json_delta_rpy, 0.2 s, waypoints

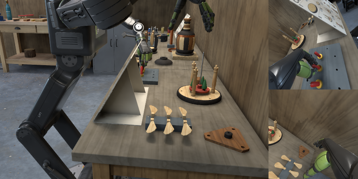R 448 -202 375, 0 0 -100, 100 0 0, 96, tips 15 -12 123, 21 106 124, 4 106 125, -13 107 122, -28 104 102. L 251 392 82, 0 0 -100, -50 87 0, 7, tips 15 -34 124, 24 -55 126, 6 -58 125, -10 -40 64, -21 -39 58. Base. Camera 362 -1007 464, -11 93 -36, 99 12 1

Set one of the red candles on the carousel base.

{"right": {"position": {"x": -0.3, "y": -0.1, "z": 0.1}}, "left": {"position": {"x": 0.4, "y": -0.5, "z": 12.9}, "rotation": {"roll": 0.0, "pitch": -0.1, "yaw": 0.0}, "grip": 0.00, "thumb": {"thumb_x": 1.0, "thumb_y": -4.5, "thumb_z": -1.3}, "index": {"index_x": -1.0, "index_y": 3.1, "index_z": -0.2}, "middle": {"middle_x": 0.0, "middle_y": 1.6, "middle_z": -0.9}, "ring": {"ring_x": 0.0, "ring_y": -0.1, "ring_z": -0.4}, "little": {"little_x": 0.2, "little_y": 0.1, "little_z": -0.6}}, "base": {"forward": 0.0, "left": 0.1, "turn_left": 0.0}}
